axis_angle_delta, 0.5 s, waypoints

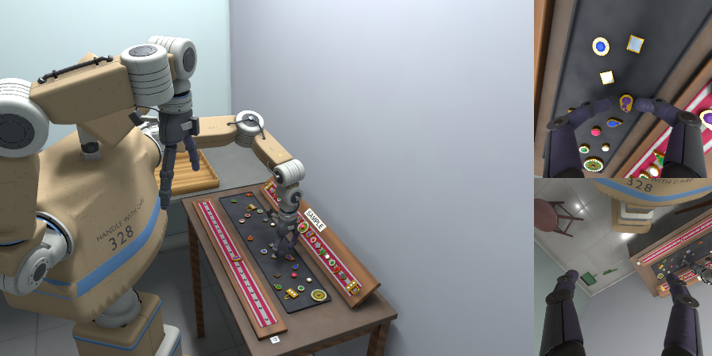R 280 -98 540, 0 0 -100, 0 100 0, 126, tips 0 -74 146, 0 74 147. L 417 368 29, 0 0 -100, 44 90 0, 30, tips 0 24 130, 0 -23 131. Base. Camera 589 -758 947, -18 85 -49, 98 22 2

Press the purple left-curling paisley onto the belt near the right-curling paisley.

right position: -0.1 0.0 0.0
left position: 0.9 0.0 -1.6; rotation: 0.06 -0.13 -0.99 2.1; gripper: 2.9; thumb: 0.0 0.0 0.0; index: 0.0 0.0 0.0
base: 0.0 0.0 0.0
